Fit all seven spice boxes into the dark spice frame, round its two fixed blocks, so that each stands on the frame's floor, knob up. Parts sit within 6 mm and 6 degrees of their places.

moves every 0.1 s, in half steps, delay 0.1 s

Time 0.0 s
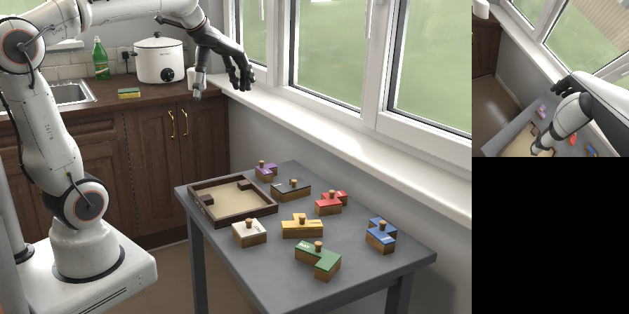C524 R484579548500600500572500570136t521485675i530648677m506649678r482650673l460647646e393529448

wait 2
Ri501500500m501500500r500485502l500497502
Ri503500500m502500500r501441491l502469509
Ri503500500m503500500r502416458l509424494
Rr503430424l510414454
Rr502469435l506446436
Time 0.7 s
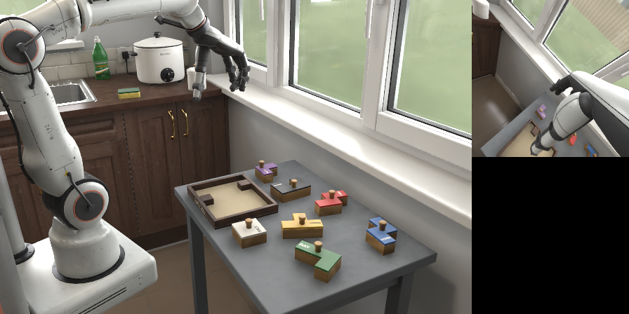C524 R484579548500600500572500570136t521485675i533648677m508649678r484562629l468569638e393529448

Rr501494470l501486452
Ri501500500r501500497l500501478
R501500498i501498501r501500496l501501491
R506500493500502500500t500506501i500491501m500494500
R514498487500504500500t500511502i500486501m500488500
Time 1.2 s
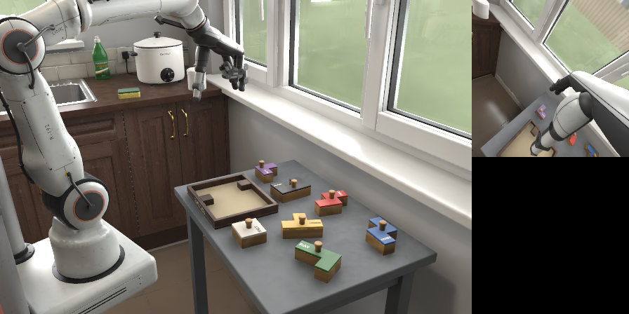C524 R484579548500600500572500570136t521486676i534645678m509648678r486557595l470555585e393529448

R534498470500510500500t500512501i500488500m500488500
R558500450500516500500t500513500i500490499m500488500
R577500435500522500500t500510500i500489500m500488500
R588498425500526500500t500511500i500488500m500488500
R594500419501528498500t500512500i500487500m500488500
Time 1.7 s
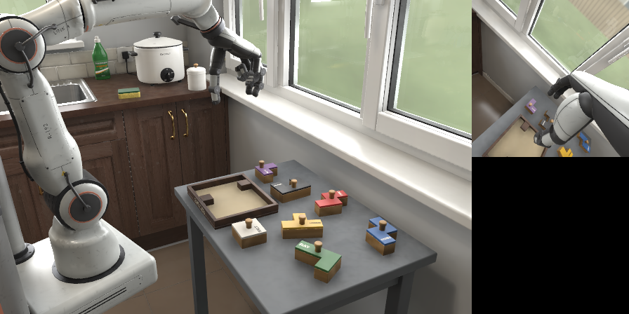C524 R501579534499600500582500557099t522505677i534624678m509627678r486557594l470555585e394528452

R597506417499528498500t500510500i500488500m500488500
R597520417499528498500t500510500i500488500m500488500
R597544417498528499500t500510500i500488500m500488500
R594566419499528498500t500510500i500488500m500488500
R597582417497530497500t500510500i500495500m500488500
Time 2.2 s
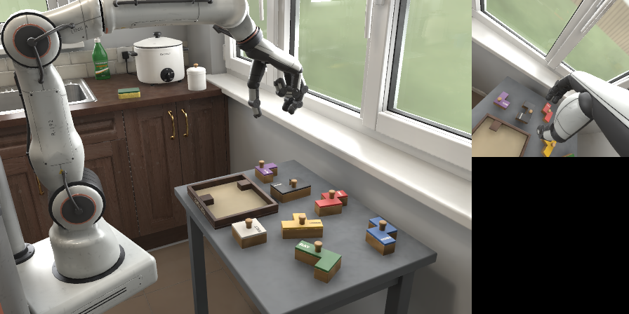C524 R527587512499600501594501534063t522522677i534604678m509608678r486557594l470555585e402527459

R595590417497530497500t500510500i500496500m500495500
R597594417499528498500t500499500
R594592419499528498500t500508498i500493499m500495498r500501498l500501498
R594586419497528495500t500502500i500499500m500498500r499500500l500501500
R594580419497528495500t500507499i500498499m500497499r500500499
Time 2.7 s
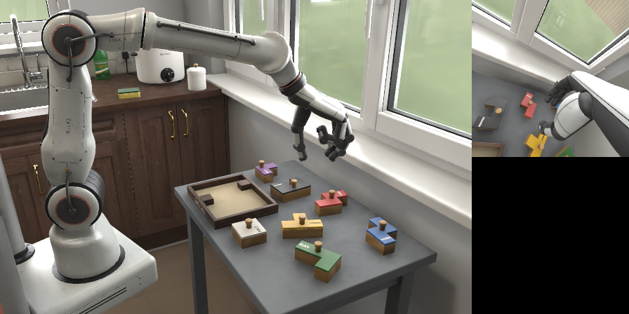C524 R553612489499600500600501508045t522532676i534597678m509599677r486557593l470556583e422529463

R594570419499528496500t501515498i499495499m500494499r500500497l501500498
R593558421499528498500t500501500i500501500m501500500r500501500l501499500
R589548423497528497500i500504501m500503501r500500501
R575536436497524495500l500500502
R560528451497518495500
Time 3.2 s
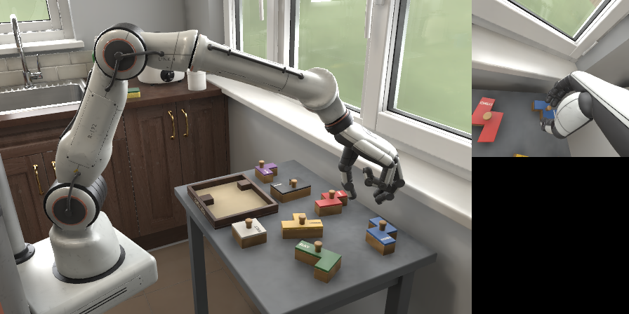C524 R576626470498600500599502485043t522535676i533599678m509599677r486557593l470555584e441536463

R538518467497512495500
R520512483499506498500
R505504495499502498500
R500502500
hold
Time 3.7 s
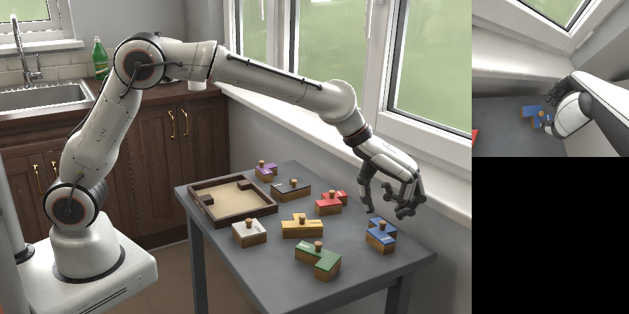C524 R583631464500600500597500478046t521533676i533600678m509600678r486557594l470556585e450540462

hold
hold
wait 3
R496496501
hold
hold
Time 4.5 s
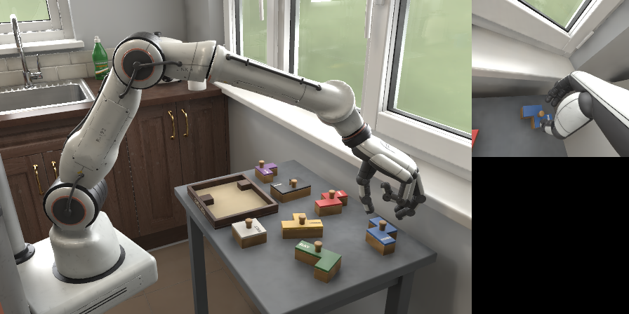C524 R583630464500600499597500478046t521533676i533600678m509600678r486557594l470556585e450540462

hold
R499510502t500503500i500497500m500497500
R499522502t500505500i500495500m500496500
R498532501498502499500m500495500
R498530501t500504500i500495500m500496500
R498524501t500503500i500495500m500496500
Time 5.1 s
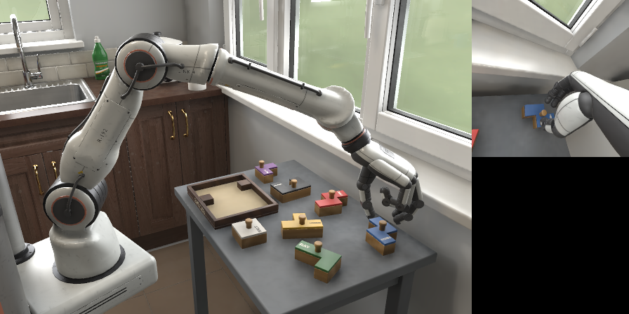C524 R583636465500600499597500477036t522538676i533596678m509596678r486557594l470556585e452541463

R498514499t500503500i500495500m500496500
R498506499t500503500i500495500m500496500
R496500499t500503500i500495500m500496500
Rt500503500i500495500m500495500
Rt499503500i500495500m500495500
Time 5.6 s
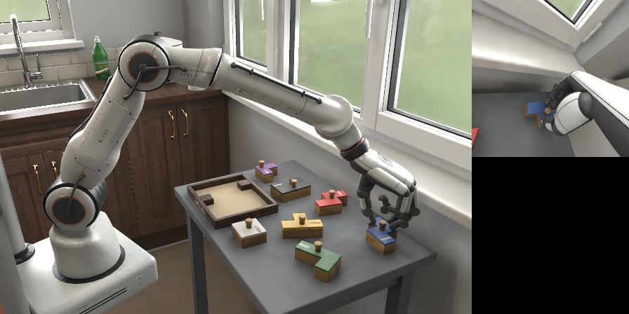C524 R583639465500600499597499477025t522542676i533587678m509590678r486557594l470556585e452541463

Rt499504500i500495500m500495500
Rt500504500i500495500m500495500
Rt500504500i500494500m500495500
Rt500504500i500494500m500495500
Rt500504500i500494500m500495500
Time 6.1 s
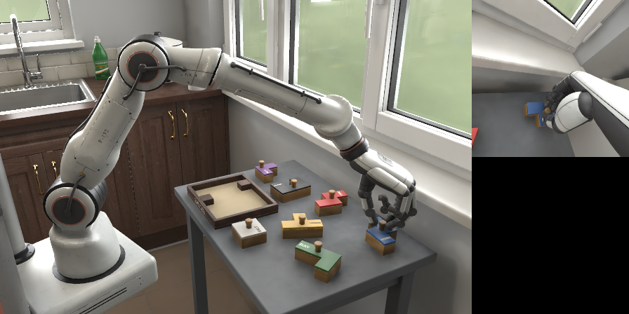C524 R583639465500600499597499477011t521548676i534580678m509581678r486557594l470556585e452541463

Rt500499500i500499499m500495500
Rt500501500i500498499m501500500
Rt501509497i499495498m500498498r500500499l500500499
Rt502517495i498492498m500495497r500500496l501500496
Ri498492497m499494497
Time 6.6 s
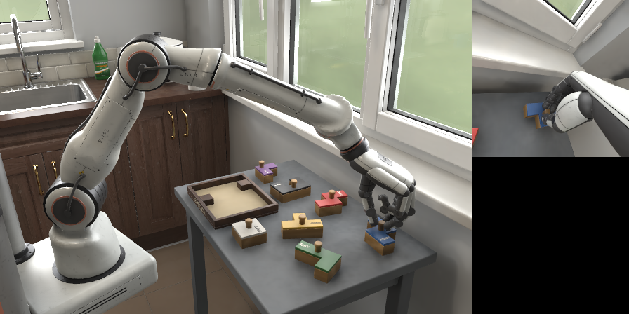C524 R583639465500600499597499477007t521549676i534577678m509579678r486557593l470556584e452541463

R498496499r500500496l501501496
R498486499t502513496r500500496l501501496
R498472501500498500500i499493498r500500496
R490450505500494500500r500501496l500501497
R476434510500488500500r499501496l500501497
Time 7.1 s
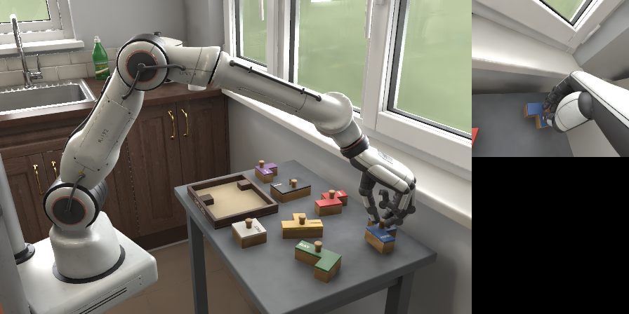C524 R583635465500600498598500478005t521551676i534576678m508578677r486557586l470557578e450540462

R451430519500474500500t501513496m500494497r499501496l500501497
R427440529500462500500t502514496i497493497m500493497r499501496l500501497
R411462535500454500500l500501497
R406482538502450501500r500502498l500501498
R404494539504448501500
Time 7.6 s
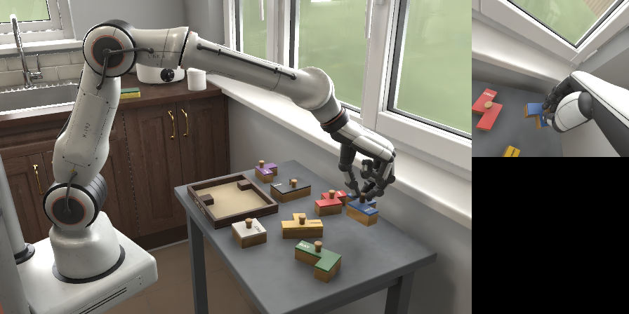C524 R566621472502600497600499510005t521551676i534576678m508578677r486558581l469559573e430531461

R406496538504448501500
R404498539502446501500r499502499
R396502543501444502500
R394506544503442503500
R396512545503442503500
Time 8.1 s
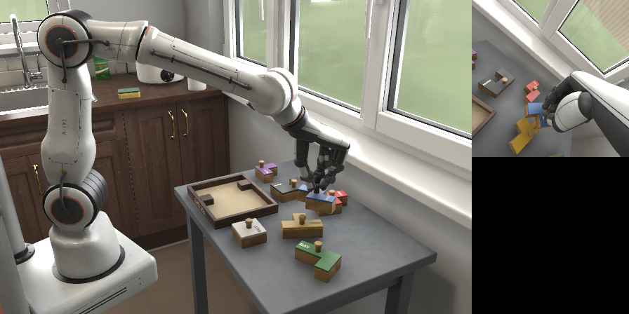C524 R539621483504600498582498557005t521551676i533576678m508578678r485561580l469559572e413528460

R396518543503444503500
R396522545503444505500
R398522544505444505500
R401522542505444505500
R415520536503452505500
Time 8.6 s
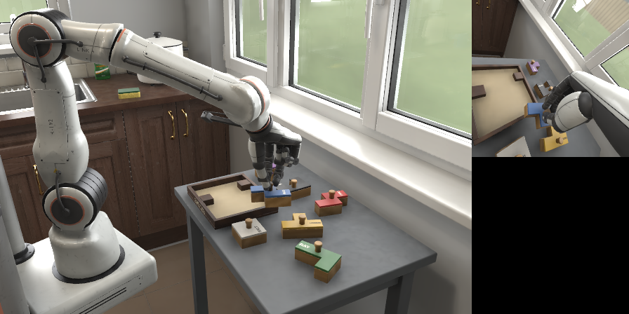C524 R514626494504600501546497589005t521551676i533576678m508578678r485561580l469559572e404527460

R433516529501464504500
R455512518503476505500
R476508510503486505500
R491506504
R496504501t501513496
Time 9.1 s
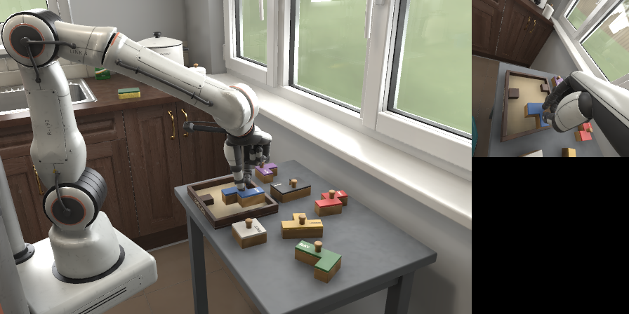C524 R498630501502600504517496599005t521551676i533576678m508578678r485561580l469559572e402527459

R498502499
hold
hold
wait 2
R501500498
hold
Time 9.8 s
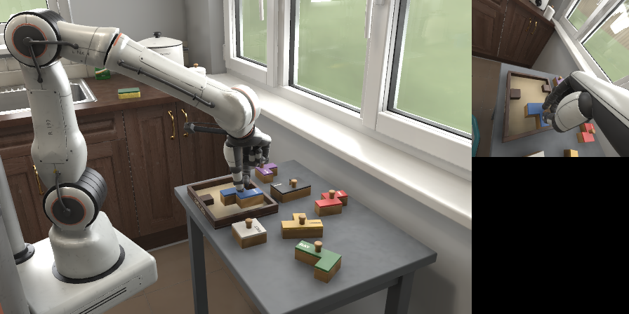C524 R498630501501600504517496598005t521551676i533576678m508578678r485561580l469559572e402527459

R500500500
R500500500
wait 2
R498500499502498501500
R496500501503494503500
R496502501503494503500
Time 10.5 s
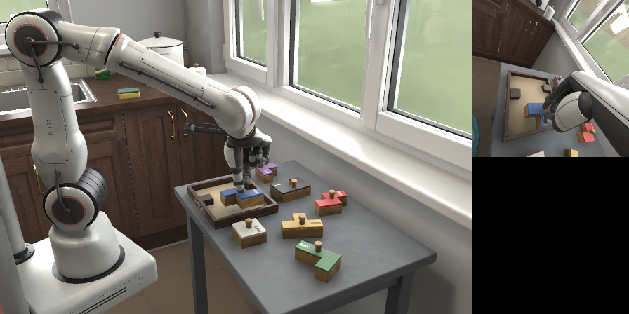C524 R498631501501600505516495599005t521551676i533576678m508578678r485561580l469559572e404527460

R498502501503496503500
R498506501
R498508499
R498510499
R500508500
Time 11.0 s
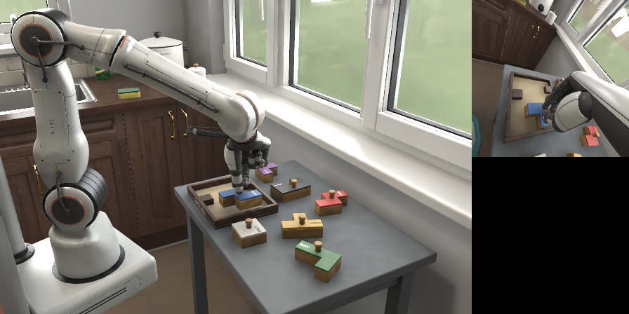C524 R497632501499600507513494599005t521551676i533576678m508578678r485561580l469559572e406527460

R501510498
R501510498
R501510498
R501510498
R499508496
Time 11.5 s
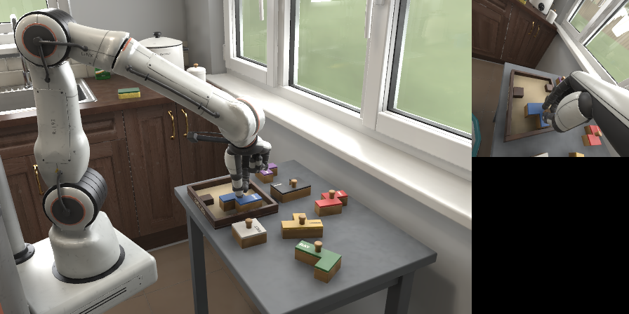C524 R497635501499600507513494599005t521551676i533576678m508578678r485561580l469559572e408528460

R499506498
R500504500i499493498
hold
hold
Rt500508498i499496499m500495498
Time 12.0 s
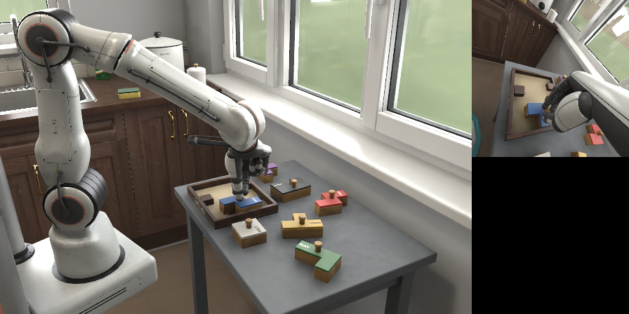C524 R497637501499600507513494599005t521551676i534575678m509578678r485561580l469559572e408528460

R500500500t500504499i499498499m500498499
Rt500500499i499500500m500500499
Rt500499500i500501500m500501500
Rt500499500i500502500m500502500
Rt500498500i500503500m500502500
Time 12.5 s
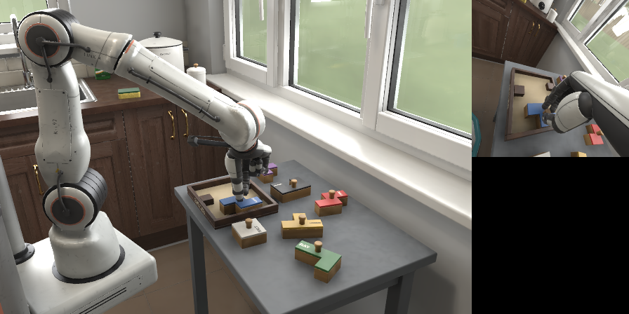C524 R498637501499600507513494599008t521549676i534577679m509580678r485561580l469559572e408528460

Rt500497500i500504500m500503500
Rt500495500i500510499m500506500r500497504l500499502
Rt500497500i500508499r500497509l501497507
Rt501500500r500500507l501498505
R498490499t501495500i500507500m500507500r500499504l501498508
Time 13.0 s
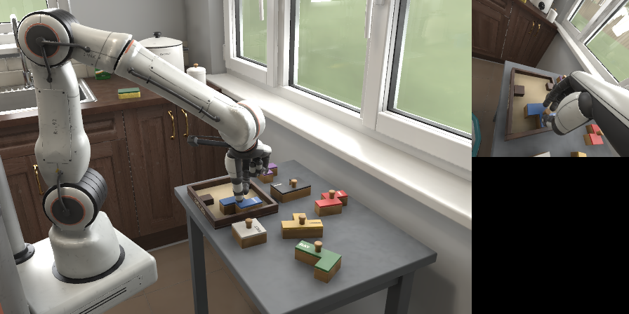C524 R498637501499600507513494599021t521544676i534587678m509586678r485558586l469557577e408528460

R499480496t500493500i500508500m500509500r500500503l501499506
R502470486500498500500l501499505
R504468470498496499500r500500503
R509478440496492499500r500500503
R515490411494490500500r500500503
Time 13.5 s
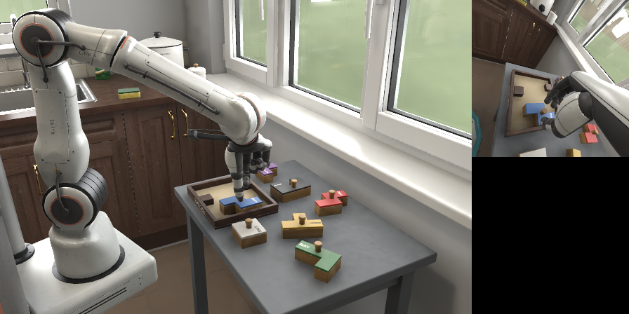C524 R498631496500600506511494599036t521538676i534595678m509595678r486558591l470555584e406527459

R519500397494488500500r500500502
R518506401492488500500r500499502
R512510429494492500500
R507510454494494500500
R503510476
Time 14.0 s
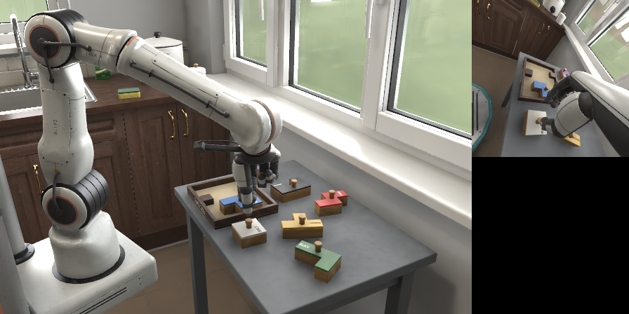C524 R502631473501600502502498600036t521537676i534595678m509595678r486557594l470555584e414528457

hold
R500502500
hold
hold
hold
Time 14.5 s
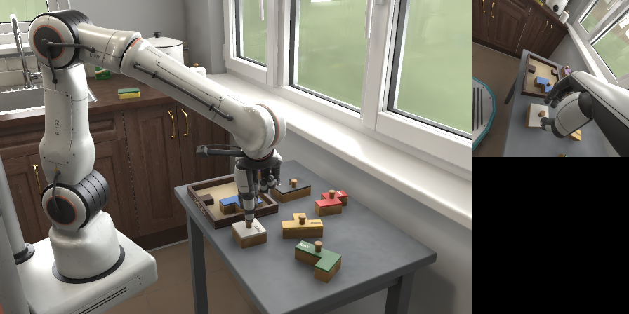C524 R503632471500600500501500600036t521537676i534595678m509595678r486557594l470555584e415528457

R498510499t500504500i500496500m500495500
R498520499
R498526499m500495500
R498526499t500503500i499496500m500495500
R498520499m500495500
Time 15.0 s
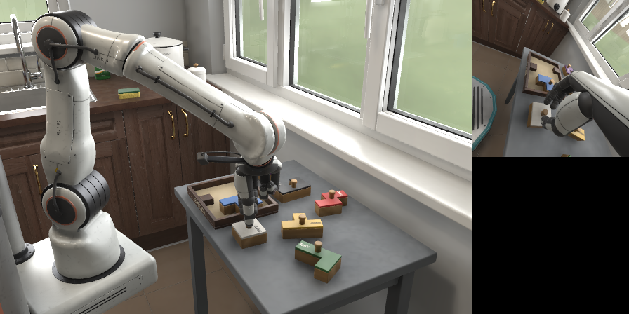C524 R502638470500600500501500600027t521541676i534590678m509589678r486557594l470555584e417528457

R500514500t500503500i500496500m500495500
Rt500503500i500496500m500495500
Rt500503500m500495500
Rt500503500i500496500m500495500
Rt500503500i500496500m500495500
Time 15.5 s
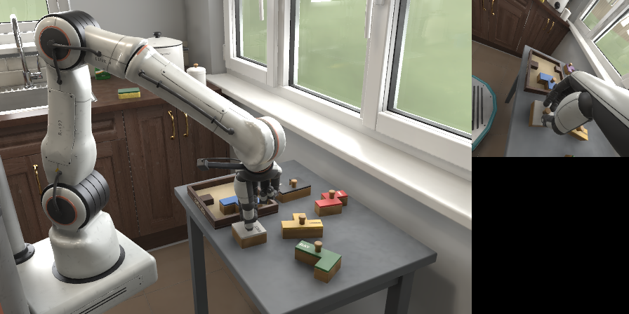C524 R503639470500600500501500600016t521546676i534585678m509581678r486557594l470555584e418529457

Rt500503500i500496500m500495500
Rt500503500i500496500m500495500
Rt500499500i500496500m500500499
Ri500496500m500501499
Rt500503500i500499500m500497499
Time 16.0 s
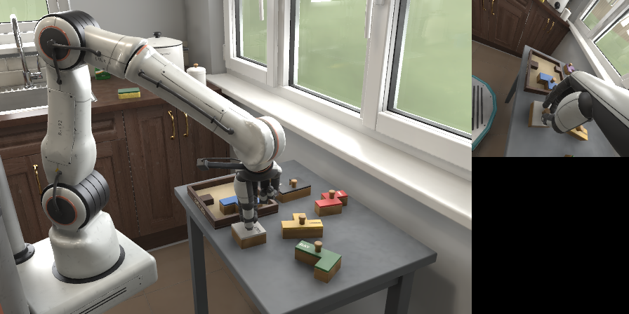C524 R503639471500600500501500600010t521547676i534579678m509578677r486557594l470555584e418529457

Rt501512497i499497498m500493498r500501497l500501498
R500498500m500494498r500500496l501501496
R498488499r500500496
R498472501t501510497i499495498r500500496l501501496
R495450511m500495498r500500496l501501497
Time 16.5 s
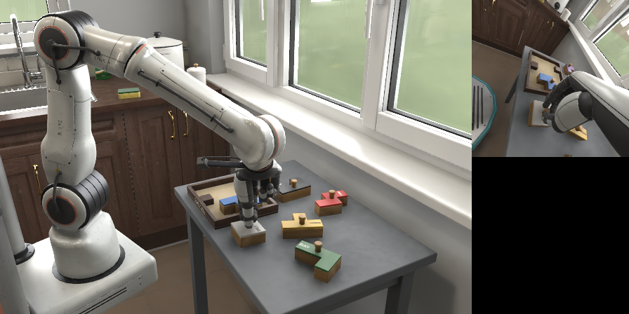C524 R502637471501600500501500600006t522550676i534580677m509575677r486557589l470557580e416528457

R487434525r500501496l501501497
R471430552t500511497i498494498r500501496l500501497
R457434579502498501500t500512496m499494497r500501496l500501497
R447450599504496501500t500514496i498493498m499493497r500501496l500501497
R439470610t500513496r500501496l500501497
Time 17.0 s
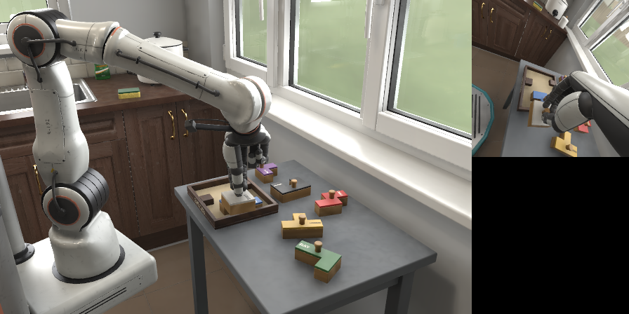C524 R494620487501600500499500600006t522550676i533580678m509575677r486558583l470559575e400528460

R438486615504498501500
R438498613506496502500m500494497r499502498
R440514608
R444526600506498500500
R453536584508498500500
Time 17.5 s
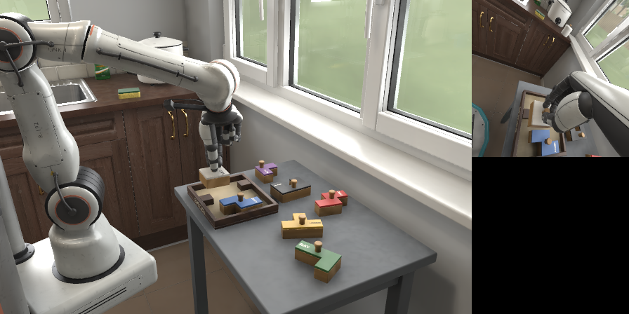C524 R477621517500600501497499600006t522550676i533580678m509575677r486560580l469559573e389529455

R466538561
R479536536
R489528516504500499500
R496520505
R499510502
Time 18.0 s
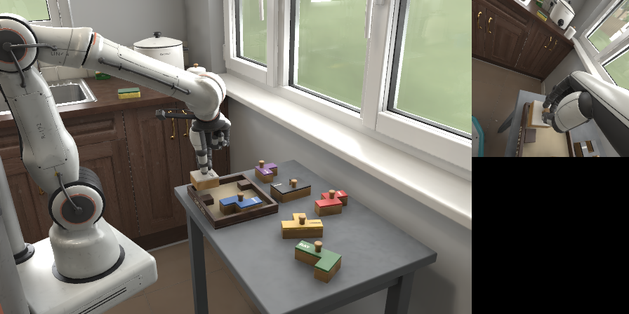C524 R472630527500600504496496600006t522550676i533580678m509575677r486560580l469559573e391529454

R500504500
R501502498
hold
hold
hold
R502500501500498500500
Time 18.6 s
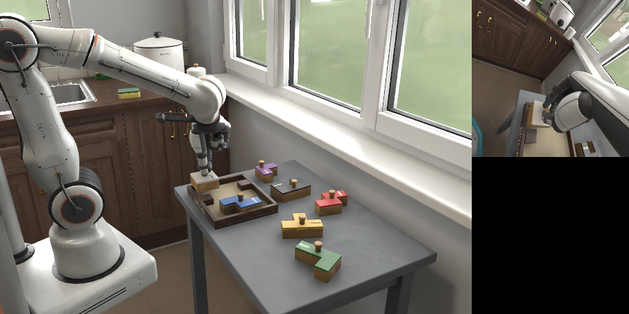C524 R472630527500600505496496600006t522550676i533580678m509575677r486560580l469559573e391529454

R506502502498496501500
R506504502496496501500
R504506501
R502506501
R502508499
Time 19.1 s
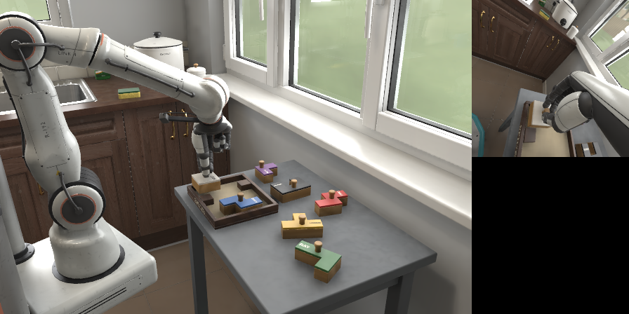C524 R473632527500600502494498600006t522550676i533580678m509575677r486560580l469559573e394528455

R501510498
R500510500
R498510499
R499508498
R499508498
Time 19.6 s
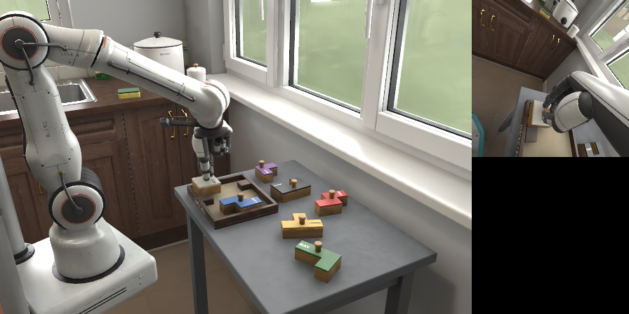C524 R473635527500600502494498600006t522550676i533580678m509575677r486560580l469559573e395528456

R498510499t499512497r500501499
R496510499
R499508498
hold
hold
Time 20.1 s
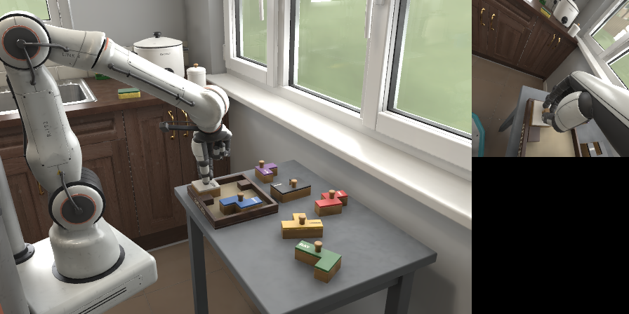C524 R473637527500600503494497600006t522550676i533579678m509575677r486561580l469559573e396528456

hold
R500500500499498502500t500506498i500497499m499497498
R500502500t500501500i500500501m500499500
R500502500500500500500t500499500i500501500m500501500
Rt500498500i499502500m501502500
Rt500498500i500502499m500503500
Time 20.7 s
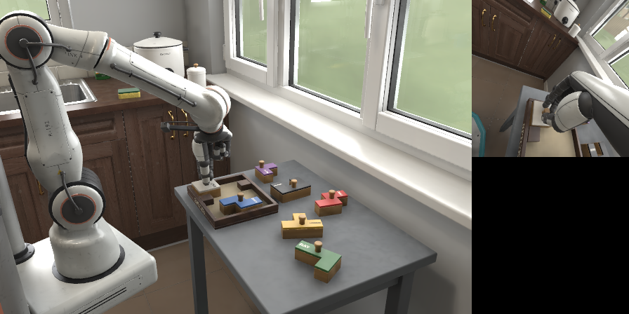C524 R473637527500600502493498600009t522548677i534581678m509576678r486561580l469559573e396528456

Rt500497500i500503500m500503500
Rt500496500i500505500m500510500r500500504l501498503
Rt500499500i500504500m500510500r500498505l501496505
Rt500501500i500502500m500507500r500497510l501497508
R501496498t500499500i500503500m500504500l500499505
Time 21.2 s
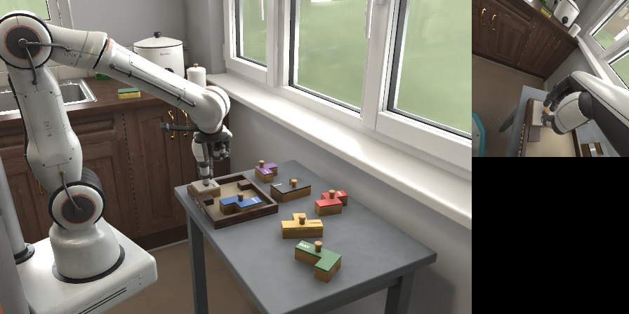C524 R473638527499600502493498600020t522545677i533586678m509586677r486559584l470556577e396528456

R501488498t500493500i500508500m500508500r500500505l500500503
R503476497i500508500r500500503l501500502
R509466490r500500503l501500502
R520466474500502500500t500498500l501500503
R542478449498506499500r500499502
